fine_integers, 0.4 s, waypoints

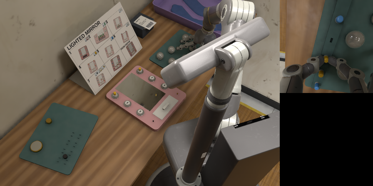R 630 -241 43, 5 4 -100, 69 72 6, 7, tips 0 -17 176, 30 123 159, 0 14 178, -30 123 159. Base. Camera -357 430 1270, 55 -18 -81, -31 -95 0
62977,-24090,4278,11613,28865,905,728,0,-1679,17555,3034,12264,15892,0,1379,17770,-3034,12288,15871,0,0,0

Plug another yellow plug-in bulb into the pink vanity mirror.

62979,-24092,5170,11617,28960,845,0,0,545,16405,3034,11013,16877,0,-2041,15836,-3034,10943,16936,-17,-1,8
